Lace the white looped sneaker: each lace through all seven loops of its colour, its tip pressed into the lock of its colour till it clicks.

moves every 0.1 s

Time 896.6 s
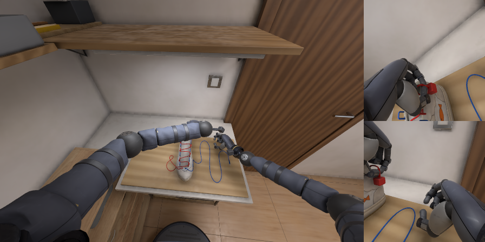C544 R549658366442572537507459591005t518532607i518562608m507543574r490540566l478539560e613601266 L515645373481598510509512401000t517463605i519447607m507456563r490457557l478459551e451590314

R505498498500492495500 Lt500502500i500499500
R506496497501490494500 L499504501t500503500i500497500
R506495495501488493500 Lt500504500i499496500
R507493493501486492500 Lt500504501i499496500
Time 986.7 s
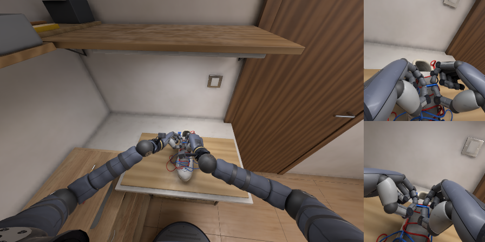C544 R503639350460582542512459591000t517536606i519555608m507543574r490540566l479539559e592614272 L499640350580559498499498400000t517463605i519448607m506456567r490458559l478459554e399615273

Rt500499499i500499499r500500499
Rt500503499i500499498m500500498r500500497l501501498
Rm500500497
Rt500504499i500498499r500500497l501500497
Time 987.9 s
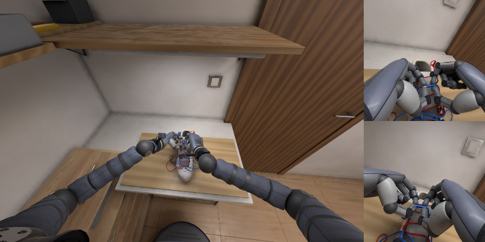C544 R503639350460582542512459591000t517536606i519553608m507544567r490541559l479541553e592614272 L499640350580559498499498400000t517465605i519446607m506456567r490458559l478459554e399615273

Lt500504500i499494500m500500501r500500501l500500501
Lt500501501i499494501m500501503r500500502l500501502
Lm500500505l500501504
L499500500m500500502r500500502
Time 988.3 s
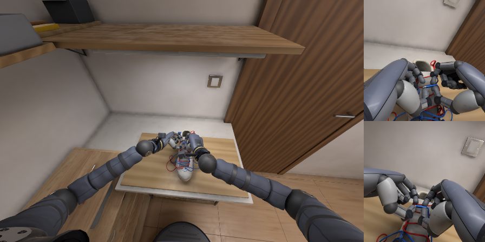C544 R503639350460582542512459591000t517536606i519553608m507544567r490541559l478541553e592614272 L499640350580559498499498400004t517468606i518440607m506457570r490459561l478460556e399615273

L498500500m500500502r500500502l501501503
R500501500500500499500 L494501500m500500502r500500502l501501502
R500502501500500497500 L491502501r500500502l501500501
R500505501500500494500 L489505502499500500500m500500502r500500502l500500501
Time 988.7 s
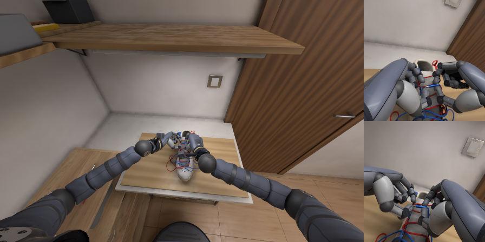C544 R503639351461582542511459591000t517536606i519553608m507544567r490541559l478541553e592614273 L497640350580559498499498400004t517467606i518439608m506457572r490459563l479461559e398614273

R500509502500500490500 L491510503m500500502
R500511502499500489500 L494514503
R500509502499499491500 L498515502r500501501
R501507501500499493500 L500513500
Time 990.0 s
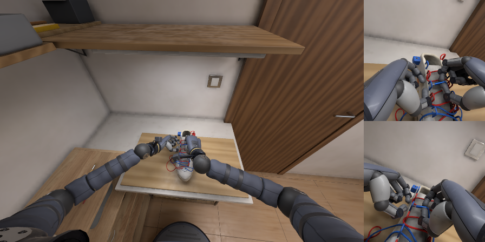C544 R503645352473586542508458590000t517536606i519553608m507544567r490541559l478541553e588615274 L494648351581559497499497400004t517467606i518439608m506457574r490460566l478461559e397614272

R492503501e494501501 L501499500500499500500
R492503501e493500503
R493502501e494501503
R495503500 L501500500
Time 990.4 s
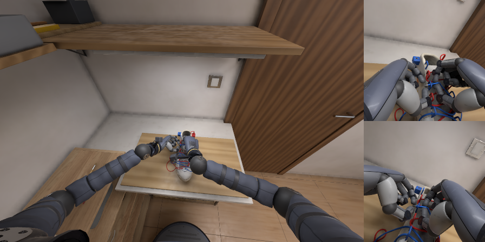C544 R499646352472586543509458590000t517536606i519553608m507544567r490541559l478541553e585616275 L495648351581559498500497400004t517467606i518439608m506457574r490460566l478461559e398615271

hold
hold
hold
Lt500495500i500505500
L499499500
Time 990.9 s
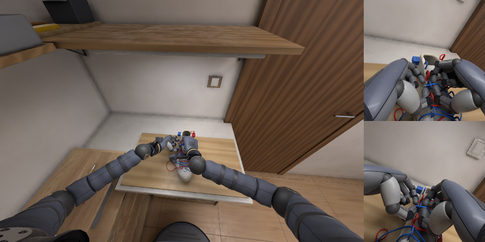C544 R499646352472586543509458590000t517536606i519553608m507544567r490541559l478541553e584616275 L495648351581559498500497400001t517465606i518441608m506457574r490460566l478461559e398615271

hold
Li500505500
Li500505500
Lt500499500
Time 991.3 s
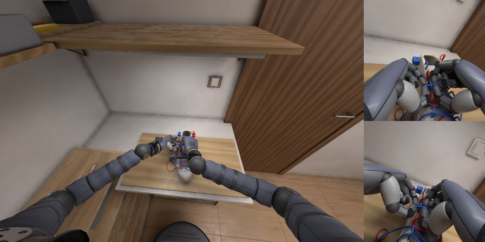C544 R499646352472586543509458590000t517536606i519553608m507544567r490541559l478541553e584616275 L495648351581559498500497400000t517463607i519446608m507457574r490460566l478461559e398615271

Lt500501500i500501500
Lt501500499i501502499m500499499r500500499
Lm500500498r500500497l501500498
Lt501498498i501503498m500500497
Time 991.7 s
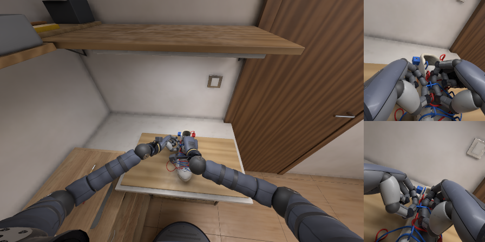C544 R499646352472586543509458590000t517536606i519553608m507544567r490541559l478541553e584616275 L495648351581559498500497400000t518463606i520447608m507457573r490460564l479461558e398615271

Lt500498499m500500497r500500497l501500497
Li500502499m500500497r500500497
Lr500499498l500499498
Lm500500498r500499498
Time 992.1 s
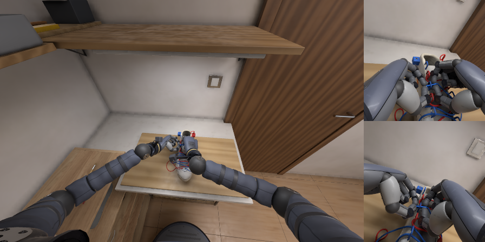C544 R499646352472586543509458590000t517536606i519553608m507544567r490541559l478541553e584616275 L495648351581559498500497400000t518463606i519448608m507457569r490459561l479460555e398615271

hold
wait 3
Rt500501500i500498499
Rt501500500i500499500
Rt500498500i500502500
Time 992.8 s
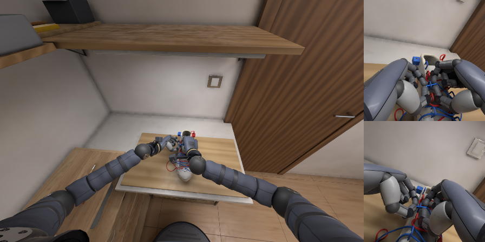C544 R499646352472586543509458590000t517535606i519553608m507544567r490541559l478541553e584616275 L495648351581559498500497400000t518463606i519448608m507457568r490459561l479460555e398615271

Rt500497500i500503500
Rt500496501i500504500
Rt500496500i499507500m500500502r500500502l500500501
Rt500499500m500499505r500499504
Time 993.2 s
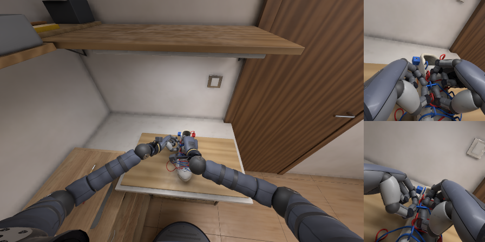C544 R499646352472586543509458590005t517531606i519559608m507544568r490541560l478541554e584616275 L495648351581559498500497400000t518463606i519448608m507457568r490459561l479460555e398615271

Rt500501500m500499505r500499505l500500502
R500499500m500499505r500500504
R500498500r500500502l500500502
R500496499r500500502 L499501500
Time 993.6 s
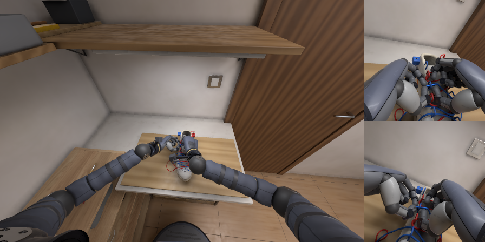C544 R499646352472586543509458590005t517532607i518562608m507543573r490540565l478540556e584616275 L495648351581559498500497400000t518463606i519448608m507457568r490459561l479460555e398615271

R501494498l500500502 L497501500
R502491498m500501501 L494502500
R502489497500500499500l500500502 L491503501
R502490495499502496500 L488503501t500497499m500500499l500500499
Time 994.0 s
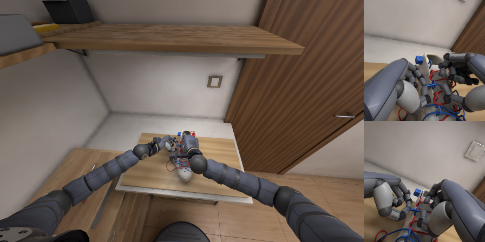C544 R499642351473586543509458590005t517532607i518562608m507544574r490540566l478540558e585616275 L492649351581559498500497400000t518463606i519448608m507457568r490459561l479460555e396614271

R502492492499503492500 L484501501501500501500i500503499r500500499
R502494490498504489500l501499501 L479499501502499503500
R503496488497506486500 L475495502504498506500
R503499486497507485500e484500509 L471491502506497510500r500499499
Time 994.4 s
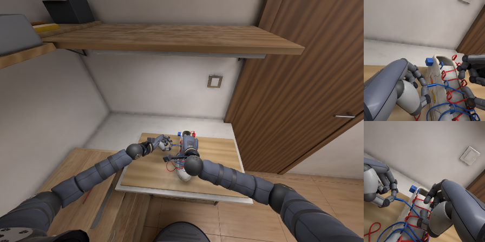C544 R502640346491591542508459591005t517532607i518562608m507544574r490540566l479540559e582616278 L482648352577564502502501400000t517463606i519448608m507457567r490459560l478460554e391611269

R503503486497506485500 L467488501507496513500m500499499
R503507488497506486500 L465487501508496514500
R503510489497506487500 L466487502508496515500e484488489
R503511490497505488500 L466487502508495515500i501503498e484488490
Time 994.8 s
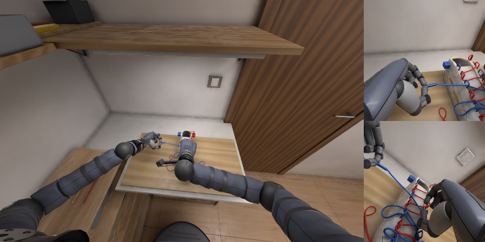C544 R504643341513592538508461592005t517532607i518562608m507544574r490540566l479540559e575617280 L467643353561578515506514401000t517463606i519448608m507456566r490458559l478460554e384607264

R503510491498504489500 L465487502509495515500t501496498r500500499l501499499e486489489
R502507494498504492500 L466488501508496515500i501504498m500500499
R501504496499502495500 L469488502508496514500t501495498m500500498r500500498l500499498
R500502498499501498500 L475490501507497511500t500497498i500503498m500500499r500500499l500500499
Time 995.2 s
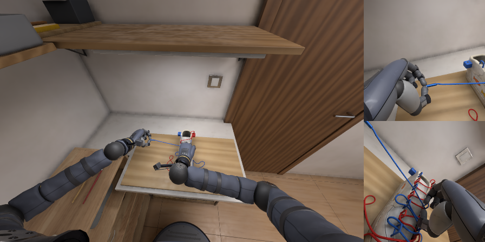C544 R505646338524591535508462592005t517532607i518562608m507544574r490540566l479540559e571618280 L452638355543586528508527404000t518463606i519448608m507456565r490458558l478459553e379602259

R501501499 L483494501504498508500t500497499r499500500
R500500500500500500500 L490496501502498505500m500500501r500500501l500501501
Lm500500502r500500502
R500500500 Ll501500502
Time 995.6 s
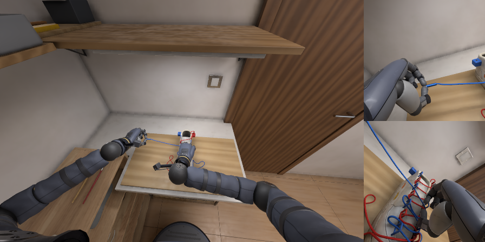C544 R505646338524591535508462592005t517532607i518562608m507544574r490540566l479540559e570618280 L448637355537587531509530405000t517463607i519448608m507456567r490458559l478460554e377600257

L500500500
hold
R500500500499501500500t500501499i500498499 L499500500
R500500499498502500500t501504498i501496498m500500498r500500498l500500499 L498500500
R500501498497504501500t500501499i500499499m499500500r500501500l500499500 L496499500
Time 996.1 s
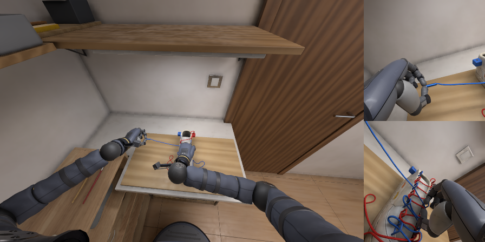C544 R505646338524591533510464593002t517534605i519559607m507544573r490540565l479540559e570618280 L447637355537587531509530405000t517463607i519448608m507456567r490458560l479459554e376600257

R500501498495505501500t500503499i500498499m500500499r500500499l500500499 L494498500
R499501497494506501500t500504499i500497499m500500497r500500497l500500497 L492498500
R499501497493507501500t501504499i501496499r500500497l501501497 L492498501
R499501497494506501500t500500501i500500501m500500502r500500501l501500502 L493498501
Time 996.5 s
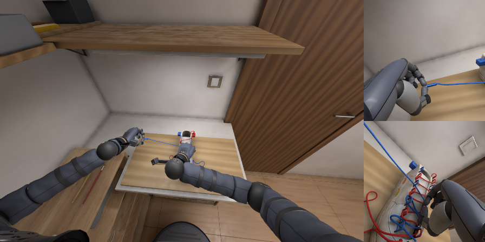C544 R505647336525594522520473594000t518538605i519556606m507544571r490540563l479540556e566619280 L444636355537587531509530405000t517463607i519448608m507456567r490458560l479459554e375597256

R500500499496504500500i500500501m500500503l500500503 L495499500
R501501499498502500500i499502502r500500502l500499502 L497500500
R500500500499501500500r500500501l500500501 L499500500
hold
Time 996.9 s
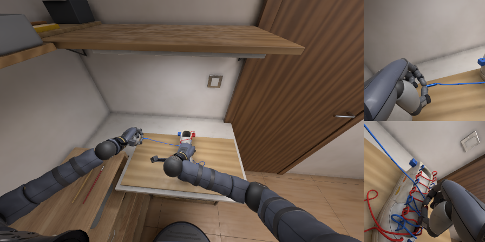C544 R505647336526595518522476594000t517536606i518558608m507544574r490540566l479539559e564619280 L443636355537587531509530405000t517463607i519448608m507456567r490458560l479459554e374596256

R500499500
hold
R500501500501500500500t500498501i500502500
R500503500503501499500
R501505500505502499500t500498500
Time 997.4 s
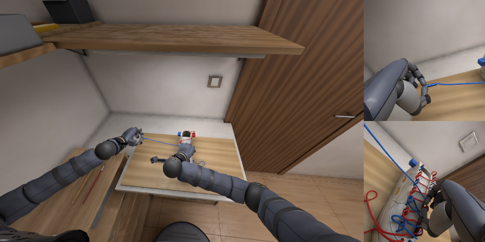C544 R505648336527594521523473593002t517535607i518560608m507544574r490540566l479539560e563619280 L443636355537587531509530405000t517463607i519448608m507456567r490458560l479459554e374596256

R501507500506502499500
R501509500506502498500e500501499
R501508500504501499500
R500506500502501500500
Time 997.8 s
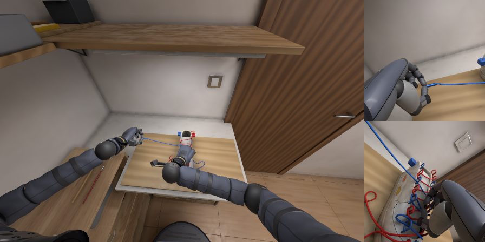C544 R505651337529592527525466591003t517534606i518560608m507544574r490540566l479539560e563620279 L443636355537587531509530405000t517463607i519448608m507456567r490458560l479459554e374596256

R501506500
R500505500
R500504500
R500504500
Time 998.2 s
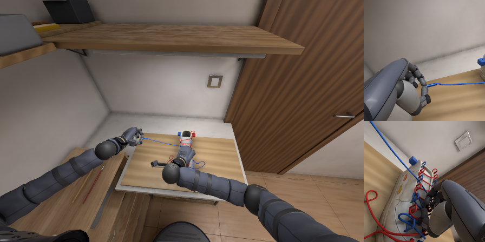C544 R505652337529592527525466590002t517535605i518560608m507544574r490540566l479539560e563620279 L443636355537587531509530405000t517463607i519448608m507456567r490458560l479459554e374596256

hold
Rt501498502
Rt501497503 L500500500500501500500
hold
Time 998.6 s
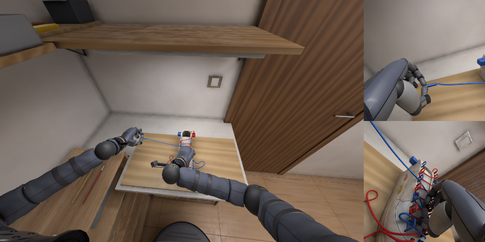C544 R505653337529592527525466590002t517535605i518560608m507544574r490540566l479539560e563620278 L443636355537587531508530405000t517463607i519448608m507456567r490458560l479459554e374596256

hold
Rt501496504 L500500501
hold
R500501500t502496504
R500499500
R499496499499500500500t502495504
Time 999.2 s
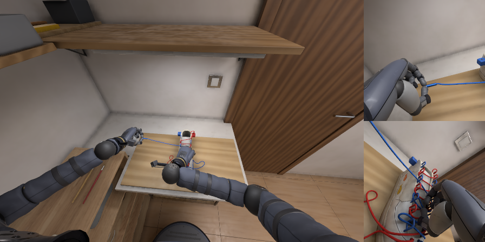C544 R505652337529592527525466590002t518535606i518560608m507544574r490540566l479539560e563620279 L443636355537587531508530405000t517463607i519448608m507456567r490458560l479459554e373596256

R497493497498499500500
R496491497497500500500
R497489497498500501500t499500499
R498490497498500501500t499503497
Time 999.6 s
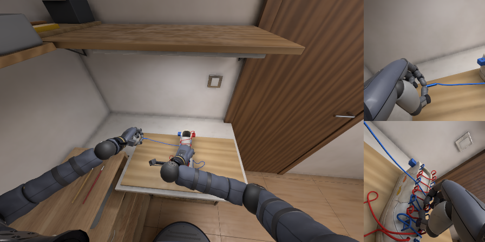C544 R504648335528593524525469592006t519531609i518560608m507544574r490540566l479539560e562620279 L443636355537587531508530405000t517463607i519448608m507456567r490458560l479459554e374596256

R499493497
R499495499499500500500
hold
R499499500
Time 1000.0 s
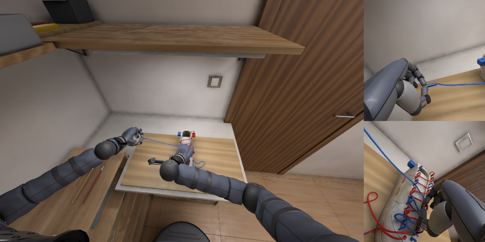C544 R503646334527593523525470592003t518533607i518560608m507544574r490540566l479539560e561620280 L443636355537587531508530405000t517463607i519448608m507456567r490458560l479459554e374596256

hold
hold
Rt499502503i501498501
hold
Rt499502503
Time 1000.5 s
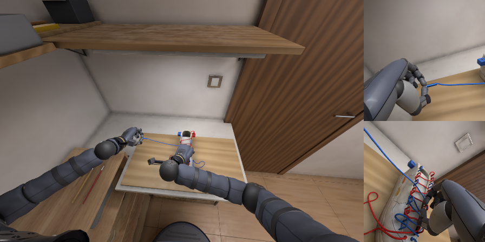C544 R503646334527593523525470592001t517535610i519558609m507544574r490540566l479539560e561620280 L443636355537587531508530405000t517463607i519448608m507456567r490458560l479459554e374596256

Rt500502503i501498501
Rt500502502
Rt500502502i501498500 Li500502499m500500501
Rt500502502i501498500
Rt499502502
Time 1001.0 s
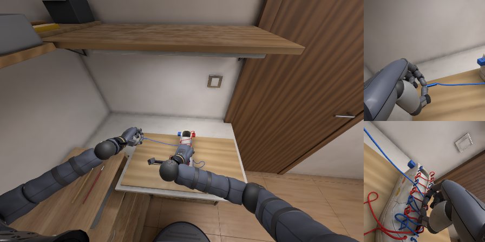C544 R503646334527593523525470592000t517537612i520556610m507544574r490540566l479539560e561620279 L443636355537587531508530405000t517463607i519448608m507456567r490458560l479459554e374596256

Rt499502502i500498500
Rt499502502i500498500
Rt500502502
Rt500502502i500498500
Rt500502502i500498500
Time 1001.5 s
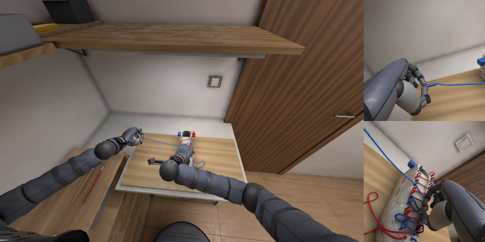C544 R503646334527593523525470592000t516540615i521554610m507544574r490540566l479539560e561620279 L443636355537587531508530405000t517463607i519448608m507456568r490458560l479459554e374596256

Rt500502502i500498500
Rt499500502i500498500
Rt499499502i500498500
Rt499499502
Ri500498500
Rt499499501i500498500
Rt499499501i500498500
Ri500498500
Ri500498500
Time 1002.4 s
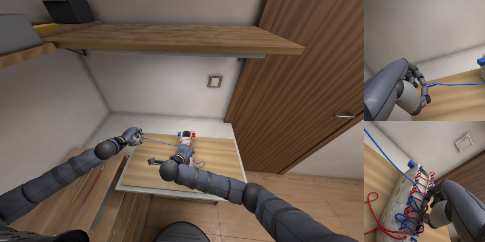C544 R503646334527593523525470592000t514538620i521549611m507544574r490540566l479539560e561620280 L443636355537587531508530405000t517463607i519448608m507456568r490458560l479459554e374596256

Rt500500501i500498500
Ri500498500
Rt499500501i500498500
Ri500498500
R499497499t499500500i500498500
R498493498t499500500i500498500
R498491498t498500500
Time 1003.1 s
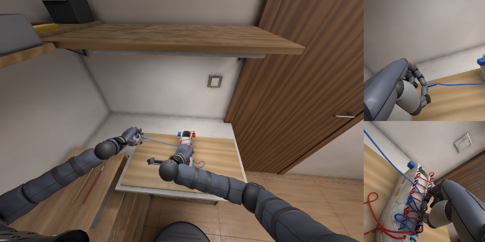C544 R503645334527593523525470592000t513537622i521547611m507544574r490540566l479539560e561620280 L443636355537587531508530405000t517463607i519448608m507456568r490458560l479459554e373596256

R498492498t498499501i500499501
R499495499t498498501
Rt499498501i500500501
Rt499498501i500501501
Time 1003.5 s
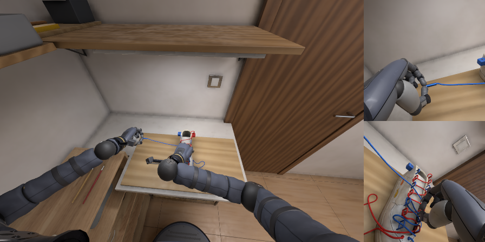C544 R502643334527593523525470592000t510534623i521546613m507544574r490540566l479539560e560619280 L443636355537587531508530405000t517463607i519448608m507456568r490458560l479459554e374596256

Ri500501501
Rt500499501i500501502
Rt500495501i500508506
Rt501481503i499526513
Rt503466502i498545512
Rt505463499i497546505
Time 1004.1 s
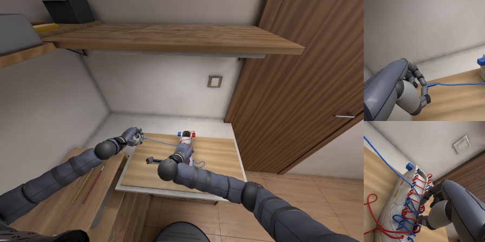C544 R502643334527593523525470592025t511517627i520571626m507544574r490540566l479539560e560619280 L443636355537587531508530405000t517463607i519448608m507456568r490458560l479459554e374596256

Rt504470496i495534497
hold
hold
hold
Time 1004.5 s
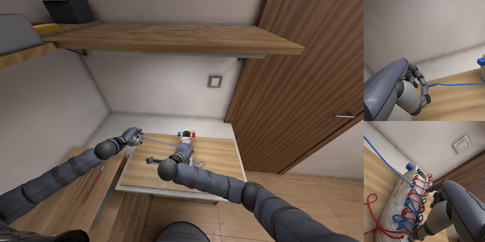C544 R502643334527593523525470592071t515488623i515605624m507544574r490540566l479539560e560619280 L443636355537587531508530405000t517463607i519448608m507456568r490458560l479459554e374596256

Ri500501500
hold
hold
Rt500506502i500493502
Rt500517502i500488502
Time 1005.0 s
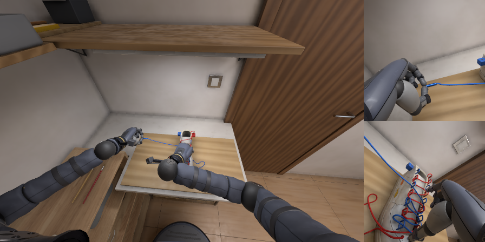C544 R502643334527593523525470592071t515488623i515605624m507544574r490540566l479539560e560619280 L443636355537587531508530405000t517463607i519448608m507456568r490458560l479459554e374596256

Rt500517501i500488501
Rt500512500i500488500
Rt500509500i500489500
Rt500514500i500488500
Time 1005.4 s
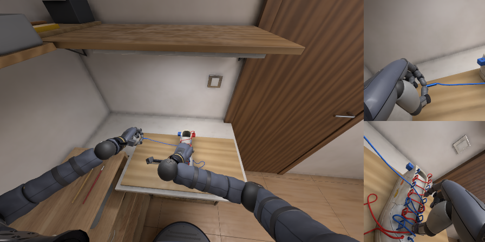C544 R502643334527593523525470592045t515506624i515588625m507544574r490540566l479539560e560619280 L443636355537587531508530405000t517463607i519448608m507456568r490458560l479459554e374596256

Rt500514500i500488500
Ri500488500
Rt500509500i500488500
Rt500508500i500488500
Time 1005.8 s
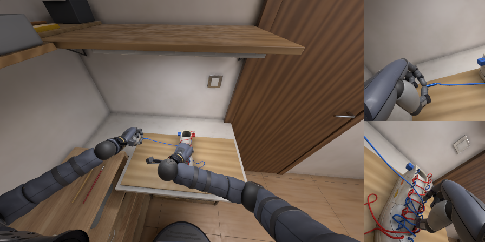C544 R502643334527593523525470592024t515520625i515573626m507544574r490540566l479539560e560619280 L443636355537587531508530405000t517463607i519448608m507456568r490458560l479459554e374596256

Rt500509500i500488500
Rt500510500i500494500
Rt500504500i500494500
Rt500504500
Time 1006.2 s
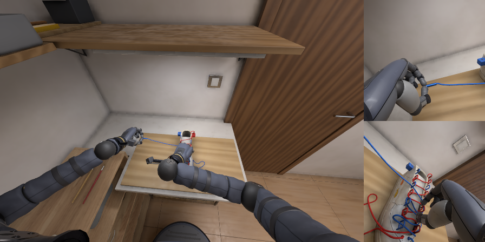C544 R502643334527593523525470592008t515530625i515563626m507544574r490540566l479539560e560619280 L443636355537587531508530405000t517463607i519448608m507456568r490458560l479459554e374596256

Rt500501499i500497499
Rt501507498i501493498m500500499r500500499l500500499
Rt500501500i500499500m500500501r500501500l501500500
Rt500504499i500496499m499500500r500500499l500500499
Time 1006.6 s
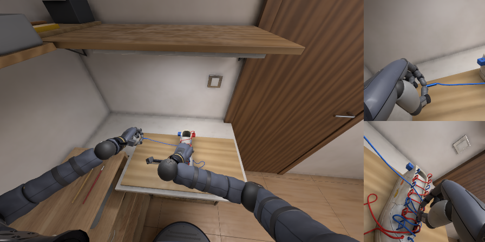C544 R502643334527593523525470592001t516534623i516557624m507544573r490540566l479539559e560619280 L443636355537587531508530405000t517463607i519448608m507456568r490458560l479459554e374596256

Rt500506498i501494498m500500497r500500497l500500497
Rt500500501i500502501m499500500r500500501l500500501
Rm500500501r500500501l500500501
Ri499506502m500500502
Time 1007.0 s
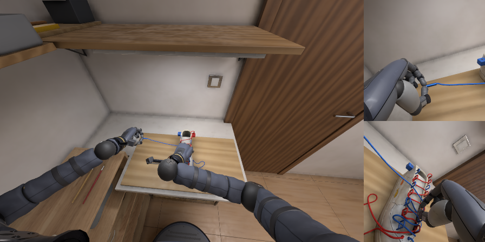C544 R502643334527593523525470592001t515535624i516558625m506544573r490540566l479539559e560619280 L443636355537587531508530405000t517463607i519448608m507456568r490458560l479459554e374596256

Rt500499500
hold
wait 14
R500501500
R501503500
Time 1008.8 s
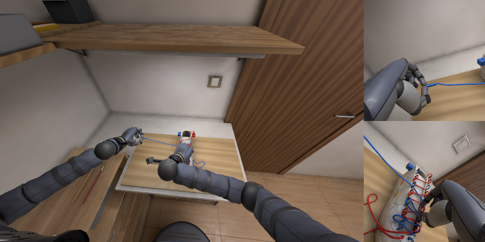C544 R502643334527593523525470592002t515534624i516559626m506544574r490540566l478539559e560619280 L443636355537587531508530405000t517463607i519448608m507456568r490458560l479459554e374596256

R501504500e502498502
R501504501
R502504502
hold
